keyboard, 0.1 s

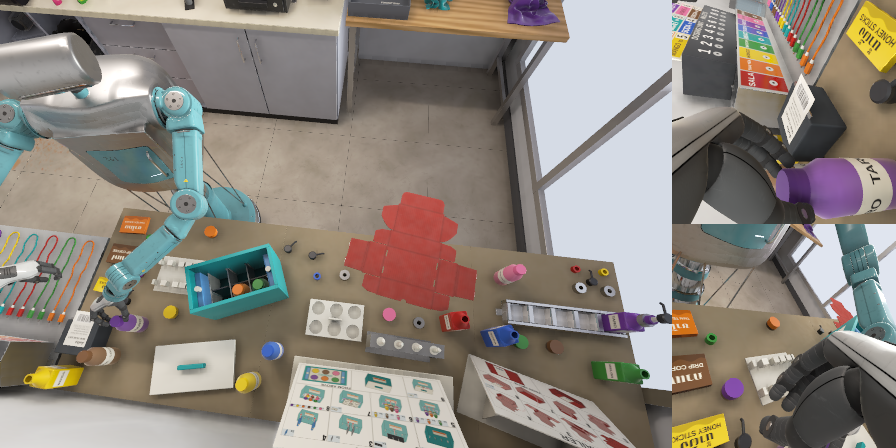R -898 943 212, 1 100 1, 89 -1 46, 16, tips 15 31 124, 21 62 125, 4 62 125. L -737 1061 96, 2 84 -55, 99 6 12, 39, tips 15 -20 125, 21 -74 126, 4 -74 125. Base. Camera 1205, -1 93 38, 100 1 0

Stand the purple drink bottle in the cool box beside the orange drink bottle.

L> x9 thumb 0 -2 0 index 0 2 0 middle 0 2 0
